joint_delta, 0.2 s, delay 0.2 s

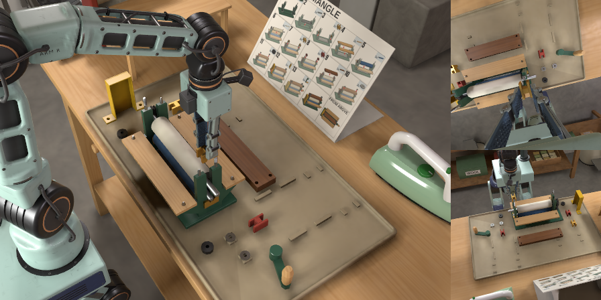R joints -27 -1 -33 114 0 68 -6, 391 -38 260, -1 1 -100, 0 -100 -1, 25. Torso joints 368. Base. Camera -9 -695 1112, 37 55 -75, 83 -56 0

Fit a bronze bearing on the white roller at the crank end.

R507521499543513436486475 B500500500
